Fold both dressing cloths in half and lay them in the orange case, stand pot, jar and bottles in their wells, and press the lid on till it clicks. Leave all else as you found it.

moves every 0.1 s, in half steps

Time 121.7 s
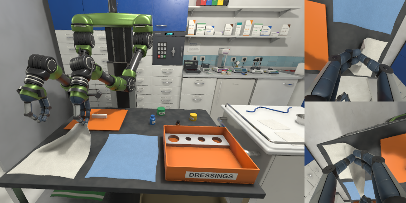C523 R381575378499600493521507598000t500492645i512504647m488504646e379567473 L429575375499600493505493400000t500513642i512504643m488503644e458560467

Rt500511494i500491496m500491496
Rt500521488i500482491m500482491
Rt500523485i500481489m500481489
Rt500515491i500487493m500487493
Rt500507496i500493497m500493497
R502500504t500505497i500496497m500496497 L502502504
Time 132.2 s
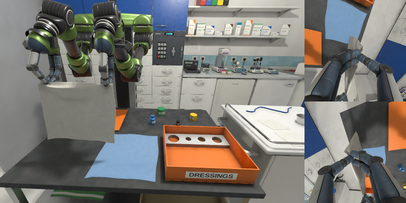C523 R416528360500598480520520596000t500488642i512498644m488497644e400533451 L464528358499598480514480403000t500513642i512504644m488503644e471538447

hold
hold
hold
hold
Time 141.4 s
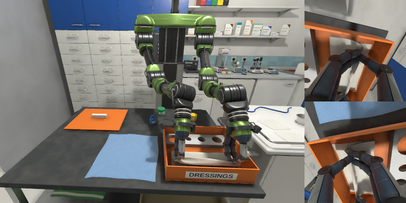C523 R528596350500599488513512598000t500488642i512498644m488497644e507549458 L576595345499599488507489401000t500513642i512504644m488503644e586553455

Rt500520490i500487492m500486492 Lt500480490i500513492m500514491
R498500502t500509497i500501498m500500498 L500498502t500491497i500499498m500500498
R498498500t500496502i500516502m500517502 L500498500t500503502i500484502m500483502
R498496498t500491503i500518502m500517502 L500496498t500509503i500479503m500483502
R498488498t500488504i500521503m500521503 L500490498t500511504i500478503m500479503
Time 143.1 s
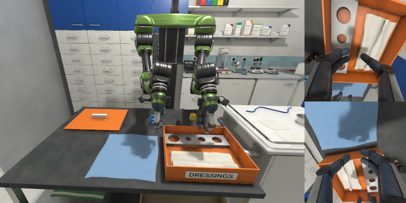C523 R506580374500600493517507598024t500479646i512520647m488520647e497565470 L555580372500600493506493400024t500521645i512480646m488480647e578564467

R418502586516504500500 L418500582516504500500
R434500570514502500500 L436500568514504500500
R453500549510500500500 L455500549510502500500
R475498529506500500500 L475498527
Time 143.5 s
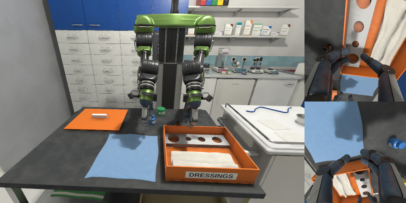C523 R495580385500600500518500598024t500479646i512520647m488520647e492570475 L544580383500600501504501400024t500521645i512480646m488480647e572565470

hold
hold
hold
R520498485496500500500t500505500i500495500m500495500 L520498487496500500500t500497500i500503500m500505499
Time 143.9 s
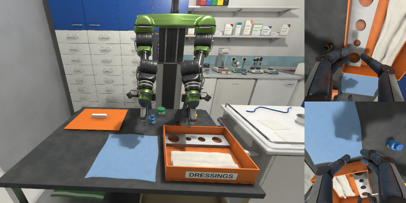C523 R494580386500600501518499598024t500479646i512520647m488520647e491570476 L543580383500600501504501400024t500521645i512480646m488480647e572565470

R541498465490498500500t500506500i500494500m500494500 L541496469490500500500t500496500i500504500
R570496438480494503500t500506500i500494500m500494500 L572496444480500501500t500496500i500504500m500505500
R594496419474492503500t500506500i500494500m500494500 L596496423474500503500t500496500i500504500m500504500
R607496409470492503500t500506500i500494500m500494500 L612496413470500503500t500496500i500504500m500504500
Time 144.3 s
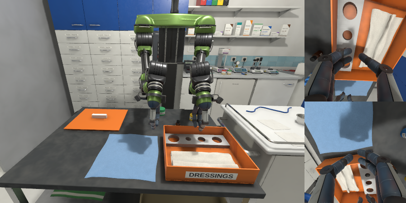C523 R506580375499600490515510598009t500487646i512513647m488513647e495568473 L555580373499600490504490401013t500516645i512485646m488486646e576566469

R611496405468492503500t500506500i500494500m500494500 L615496409468500501500t500496500i500504500m500505500
R605502405468492503500t500506500i500494500m500494500 L608502411468500501500t500496500i500504500m500504500
R593510407468492503500t500505500i500494500m500494500 L594512413468500501500t500496500i500504500m500505500
R564536418470494501500t500508496i500493497m500494497 L566536422470500501500t500496500i500504500m500505500
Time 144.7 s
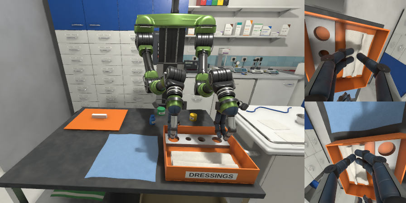C523 R524581358499596473510527596000t500494646i512506647m488506647e503563469 L573581357499596472504473404004t500511645i512489646m488491646e585566468

R534560429472498501500t500517491i500487494m500487494 L536560431474500501500t500496500i500504500m500505500
R513576448478498501500t500521487i500483491m500483491 L513574448480500501500t500496500i500505500m500504500
R501576462484500500500t500519489 L499576464486500500500t500496500i500505500
R497570478t500512494i500490495m500489495 L497570480t500498499i500502499m500503499
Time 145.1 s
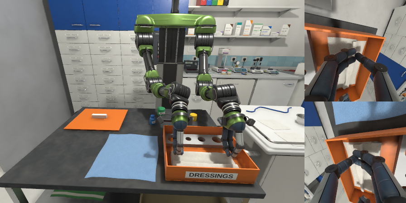C523 R527593349498593462510538592000t500499643i512503645m488503645e505562468 L576593347499593462505463407000t500507645i512494646m488495647e588567468

R496560488t500505498i500495498m500495498 L498560488t500489495i500509496m500510496
R498546494t500498501i500501501m500500501 L498548494t500479488i500516492m500517491
R498536496m500501500 L498536496t500478486i500517491m500519490
R498524494m500499500 L498524496t500485491i500511494m500513493
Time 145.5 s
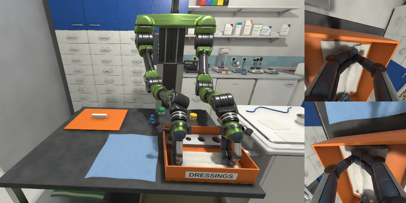C523 R526601347498592461510539592000t500496644i512504647m488503646e505562468 L576601345499592461505461408000t500502642i512499644m488499645e588567469

R498518492t500511494i500491495m500492496 L498516492t500479486i500517490m500519489
R498510486t500521487i500483491m500483491 L498512486t500478485i500517490m500520488
R497504482t500526483i500479488m500479488 L499502480
R497500480t500524484 L499500480t500480486m500519489
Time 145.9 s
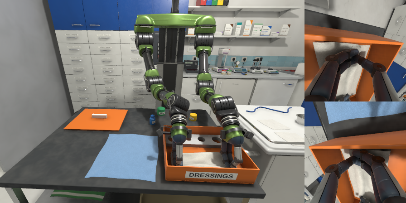C523 R526603344498592461510539592000t500501642i512501645m488501645e505560466 L576603343499592462505462408000t500500641i512499644m488501644e588566467

R499496480t500522485 L499494480
R500486486 L500484486
R500472494 L500472496
R500452506504500498500 L500450506502500500500
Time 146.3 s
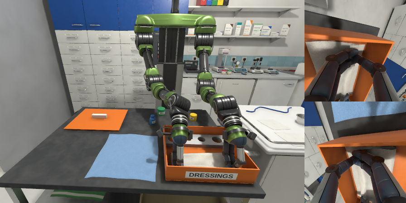C523 R526601342498592461510539592000t500501642i512501645m488501645e505557463 L576601340499592462505462408000t500500641i512499644m488501644e587563464

R501434518506500500500 L501434518506500500500
R501420528512500500500 L501420528512500500500
R499414538516500500500 L499414536516500498500
R495416550524500499500t500515490i500486492m500486492 L493416550524500497500m500517490
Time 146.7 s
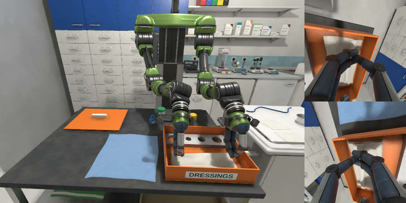C523 R526587346499595468510532594000t500501642i512501645m488501645e505556463 L576587345499595468504468405000t500500641i512499644m488501644e587562463

R484426566530500497500 L484426564530500497500
R458448583530502497500t500515491i500487493m500487493 L458448581530500499500t500486491i500512494m500512493
R431470598528504497500t500511493i500491495m500491495 L429470594528500499500t500491495i500507497m500508496
R409490607526506497500t500505497i500495498m500495498 L405490603526500499500t500497498i500502499m500503498
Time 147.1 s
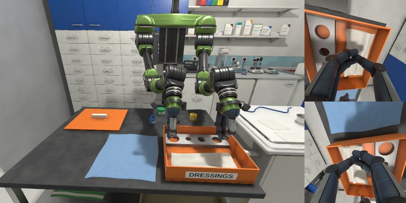C523 R519579360500599484512516598000t500501642i512501645m488502645e503558464 L568580359499599484504484401000t500501642i512498644m488500645e584561463

R397498611524508497500t500501499i500499499m500499499 L395498605524500499500t500503501i500498501m500498501
R393502611522508499500t500496501i500503501m500502501 L391502607522500499500t500505502i500496502m500496502
R397502607520508499500m500502501 L395502603520500499500m500497501
R411502593518508499500t500497501 L410502589518500499500t500504501i500497501m500497501
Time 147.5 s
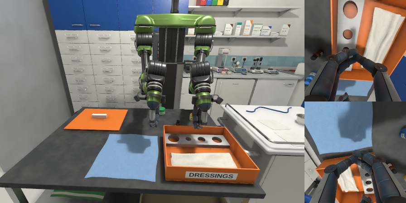C523 R501580379500600496516504599000t500498643i512503646m488503646e495567472 L550580376500600496504496400000t500503642i512496646m488498646e576564468

R430502572516506500500m500502500 L432500568514500500500
R457502545i500502501 L459500543
Rt500497501 Lt500503501
hold
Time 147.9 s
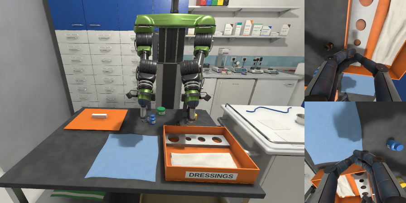C523 R494580386501600501518499598000t500498643i512504646m488504646e491570476 L543580383500600501504501400000t500506643i512494646m488497646e572565470

Rm500502501
Lt500497498i500504498m500503498
Ri500502501 Lt500486492i500513494m500511494
Lt500477485i500520489m500519489 B500496500
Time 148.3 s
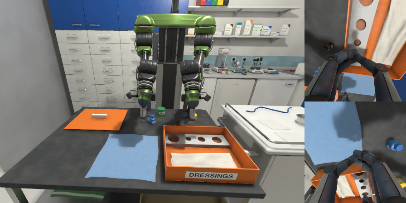C523 R494580386500600501518499598000t500497643i512504646m488504646e491570476 L542580383500600501504501400000t500503641i512498645m488498645e572565470

Lt500483490i500514492m500514492 B500486500
Lt500492496i500508496m500508496 B500472500
Ri500502500 Lt500499500i500502499m500502499 B500459500
Lt500505502i500497501m500497501 B500450500
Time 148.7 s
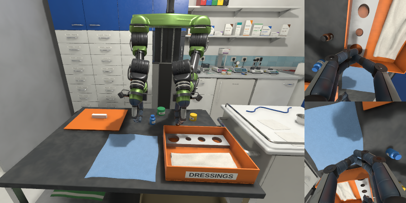C523 R481580386500600501518499598000t500497643i512505646m488505646e480570476 L530580384499600501504501400000t500501640i512498644m488498645e561565471

Lt500507503i500496502m500496502 B500444500
B500444500
Li500497501 B500449501
B500458500
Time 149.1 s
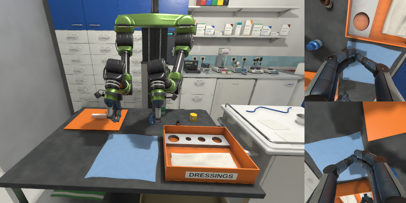C523 R456580387501600501518498598000t500496643i512506646m488505646e456570477 L505580384500600501504501400000t500507643i512494646m488495646e537565472

Rt500499500 Lt500491495i500508496m500508496 B500470500
Lt500480489i500516492m500517491 B500484500
Rt500504498i500496498m500496498 Lt500476485i500520489m500520488
Rt500515492i500487494m500488494 Lt500508504i500497502m500495502
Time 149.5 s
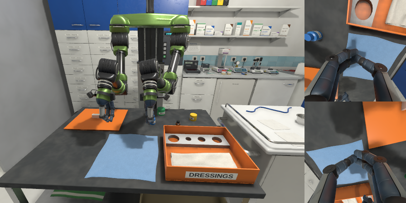C523 R451580387500600501518499598000t500497642i512505646m488504646e448570477 L500580385500600501504501400000t500500639i512499644m488500644e529565472

Rt500518489i500485492m500485492 Lt500509505i500495503m500494503
Rt500510495i500491496m500491496 Lt500509505m500494503
Rt500502499i500497499m500497499
Rt500496502i500502501m500502501 Lt500501501m500499501
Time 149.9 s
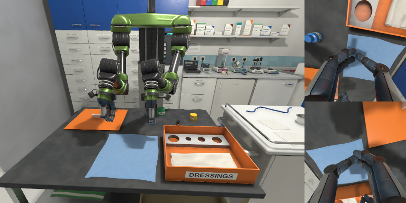C523 R451580387500600501518499598000t500498642i512504645m488504646e448570477 L500580385500600501504501400000t500509645i512494647m488494647e529565472

Rt500496502i500502501m500502501 Li500500501
Lt500498500i500501500m500501499
Lt500498498i500504498m500505497
Lt500487492i500513493m500514493
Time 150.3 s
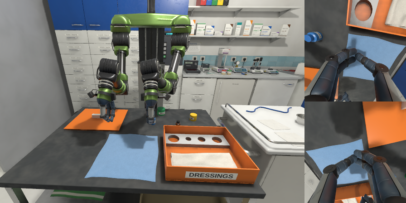C523 R451580387500600501518499598000t500496643i512505646m488505646e448570477 L500580385500600501504501400000t500507644i512497646m488496646e529565472

Lt500478486i500520489m500520489
R500498502t500499500 Lt500479487i500518490m500518490
R500500504 L500500504t500485491i500513493m500513493
R504508510500496500500t500496501i500503500m500503500 L504508510t500494496i500504497m500505497
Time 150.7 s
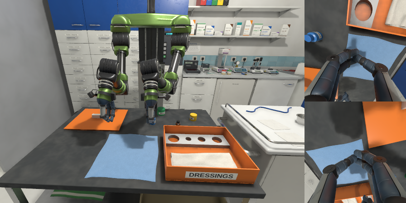C523 R451580387500600501518499598000t500495643i512505646m488505646e448570477 L500580385500600501504501400000t500503641i512500644m488500644e529565472

R507520518500494500500t500489502i500510501m500510501 L507520520t500509502i500490501m500490501
R511542528500490500500t500485502i500513501m500513501 L509542530t500519504i500480503m500480503
R513562532500488500500 L509560536t500519504i500480503m500480503
R511576528500490500500m500506500 L509576532500502500500t500512503i500487502
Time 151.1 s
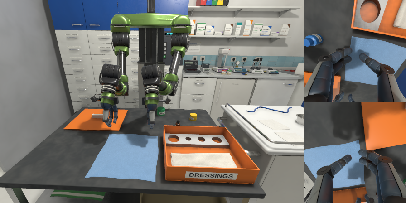C523 R453588392500600502512498599019t500481645i512517647m488517647e448574482 L501588389500600501504501400021t500520644i512482647m488482647e531569477

R507582518500494500500i500502500 L507582522m500494500
R504576508t500500501 L504576512500502500500
R502564504m500500499 L502566506500502500500
R500548502t500501500m500499500 L502550502t500499500m500501500
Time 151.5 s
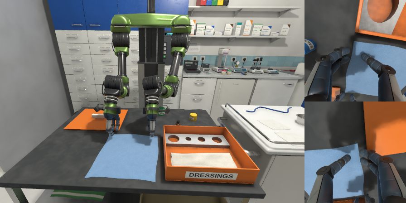C523 R453601393500600502511498599021t500480646i512518647m488518647e448578489 L502601391500600501503501400026t500522645i512479647m488479647e533574483

R500534502 L502536502
R500520502i500499500m500499500 L500522502i500501499
R500512504 L500512502
R500508504
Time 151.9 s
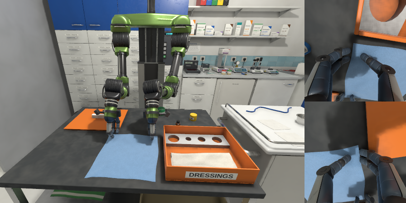C523 R453604393500600501511499599019t500481645i512518647m488517647e447578490 L502604391500600501503501400024t500521645i512480646m488480647e534575484

hold
hold
Rt500503501i500495500m500495500 Lt500497501i500503501m500504500
Ri500494500 Lt500496501i500504501m500505500
Rt500504500i500493499m500495500 Lt500496500i500505500m500505500
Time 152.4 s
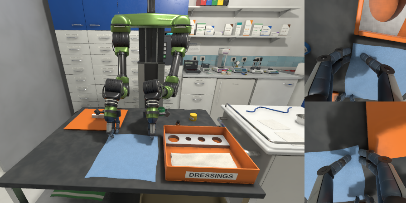C523 R453604393500600500511500599015t500482646i512515647m488514647e447578490 L502604391500600500503500400021t500520646i512482647m488482647e534575484

Rt500499500i500493499m500494500 Lt500500499i500506500m500505500
Ri500494500m500495500 Lt500501500i500506500m500505500
Ri500495500m500494500 Lt500501500i500506500m500505500
Ri500495500m500494500 Li500506500m500506500
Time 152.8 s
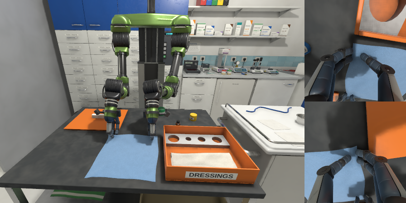C523 R453604393500600500511500599010t500481645i512508647m488509647e447579490 L502604391500600500503500400016t500521645i512487647m488488647e534575484

Ri500494499m500494499 Li500507499m500506500
Ri500495500m500493499 Li500507499m500506500
Ri500495500m500493499 Li500507499m500506500
Rt500505498i500497498m500496498 Li500506499m500506499
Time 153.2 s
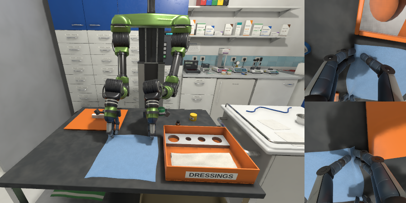C523 R453604393500600501511499599004t500482645i512502647m488503647e447579490 L502604391500600501503501400010t500521645i512494647m488493647e534575484

Rt500517493i500488493m500488493 Li500505500m500507499
Rt500527487i500481489m500481489 Li500501500m500503499
Rt500526486i500482489m500482489 Lt500488496i500508496m500508496
Rt500524487 Lt500478490i500516491m500516491
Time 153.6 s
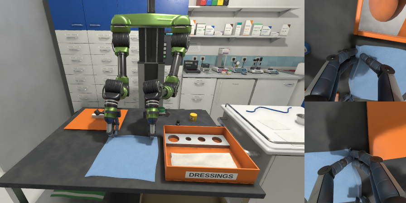C523 R453604393500600501511499599000t500487643i512497644m488497644e447579490 L502604391500600501503501400003t500519645i512499646m488499646e534575484

Lt500471485i500520487m500520487
Lt500477488i500517490m500518489
hold
Lm500517490
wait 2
R500500504500500500500 L502498502
R500496502 L502494500
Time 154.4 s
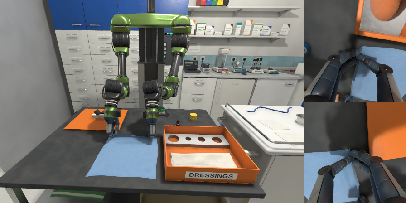C523 R453604393500600501510499599000t500487643i512497644m488497644e447579490 L502605391500600501503501400000t500513642i512503644m488503644e534575484

R500486498500502500500 L500484496500498500500
R500476494 L500474492498496500500
R500456486498504500500 L500456486496496500500
R499440480496504500500 L499440480496496500500
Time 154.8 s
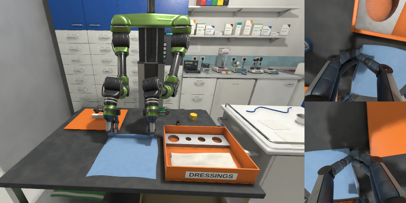C523 R453600391500600500512500599000t500487643i512497644m488498644e447578489 L502600389500600500505500400000t500513642i512503644m488503644e533574482

R499418470494506502500 L501420470494494500500
R499402462492506502500 L501404462492494500500
R499384454490506500500 L499386454490494500500
R499374450488504500500 L499372450488496500500
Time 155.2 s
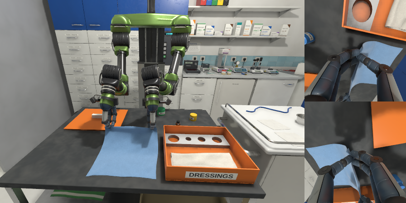C523 R453583384500600496515504599000t500487643i512497644m488498644e449572480 L501583382500600495508495400000t500513642i512503644m488503644e531568475

R497364448488504500500 L499364448488496500500
R497358448486504500500 L499358448486496500500
R497354450486506500500 L499354452486494500500
R499352454484506500500 L501352454484494502500
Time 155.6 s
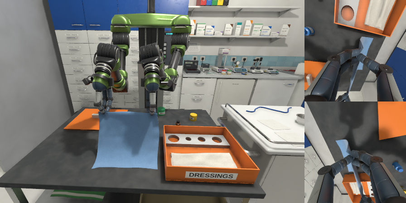C523 R453559374500599488518512598000t500487643i512497644m488498644e450562467 L501559373500599487510488401000t500512642i512502644m488503644e527557464

R503354456484506500500 L505354456484494502500
R509360458484504500500m500484490 L511360456484496502500
R525378457488504500500 L527378457488496500500
R539400459 L541400461492496500500
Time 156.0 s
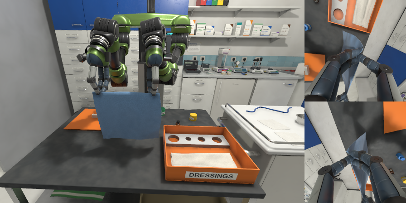C523 R455536366499598480520520596000t500487643i512497644m488498644e452548456 L503536365499598479513480403000t500512642i512502644m488503644e524544455

R551428463 L553430464
R555452470 L557454470500498500500
R549476479500500500500 L551476479502498500500
R540490487502500500500 L542488487
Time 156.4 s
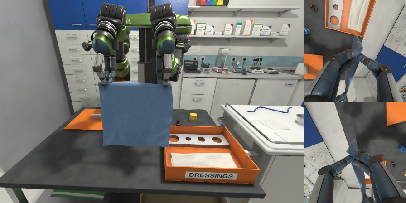C523 R464528361499598480521520596000t500487643i512497644m488498644e457538451 L512528359499598479514480403000t500512642i512502644m488503644e528537449

R522498493 L526498495
L512500500
R502502502
L500500502502500500500
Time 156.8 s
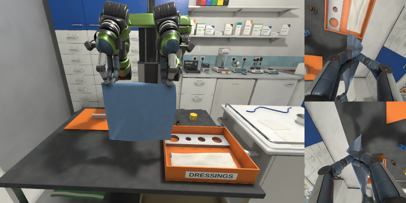C523 R466528360499598480521519596000t500487643i512497644m488498644e459536450 L514528359499598480515480403000t500512642i512502644m488503644e530536448

hold
hold
hold
hold
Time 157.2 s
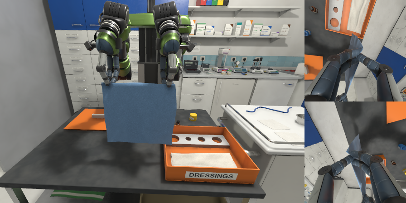C523 R466528360499598480521519596000t500487643i512497644m488498644e459536450 L514528359499598481515481403000t500512642i512502644m488503644e530536448

B500503500
B500512500
B500524500
B500536500
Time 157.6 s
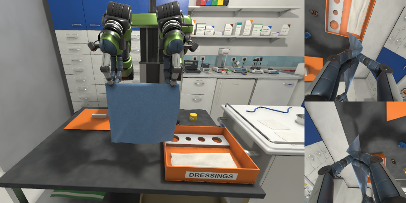C523 R471528360500598480521519596000t500487643i512497644m488498644e464537450 L519528359500598480514481403000t500512642i512502644m488503644e534536448

B501547500
B501555501
R504500502 B500560501
B500562500
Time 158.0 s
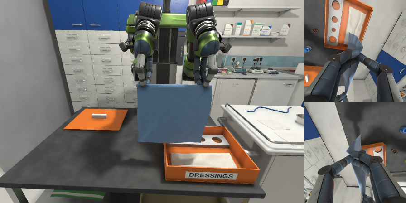C523 R498529359499598480520519596000t500487643i512497644m488498644e487537449 L546529357499598481515481403000t500512642i512502644m488503644e558536447

B501562500
B501558500
L500500502 B500551501
B500543501
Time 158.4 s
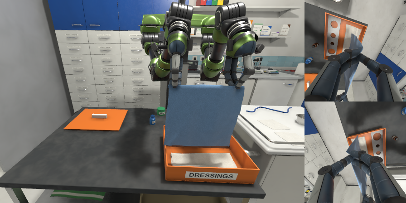C523 R523529358499598480520519596000t500487643i512497644m488498644e512537448 L571529356499598481515481403000t500512642i512502644m488503644e583536446

B500533500
B500521500
hold
hold
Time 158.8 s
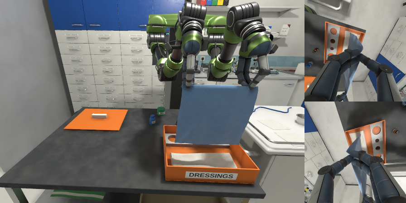C523 R530528358499598480520519596000t500487643i512497644m488498644e522537448 L578529356499598481515481403000t500512642i512502644m488503644e593536446

hold
hold
hold
hold
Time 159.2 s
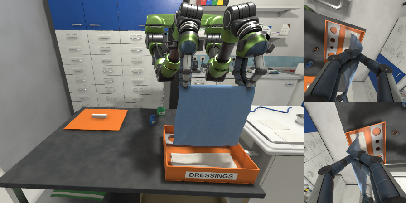C523 R529529358499598480520519596000t500487643i512497644m488498644e521537448 L577529356500598481515481403000t500512642i512502644m488503644e592536446

hold
hold
hold
hold
